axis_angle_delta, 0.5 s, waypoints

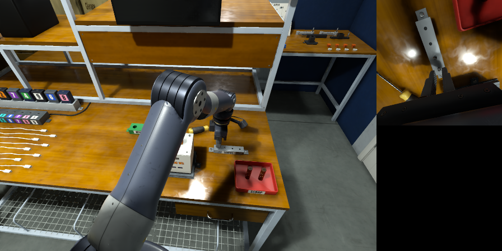R 591 -225 53, -1 2 -100, -100 -1 1, 16. Base. Camera -9 -187 710, 72 11 -68, 13 -99 -3

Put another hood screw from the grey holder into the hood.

position: 0.1 0.1 -2.0; rotation: -0.18 -0.08 -0.98 0.2
base: 0.0 0.0 0.0
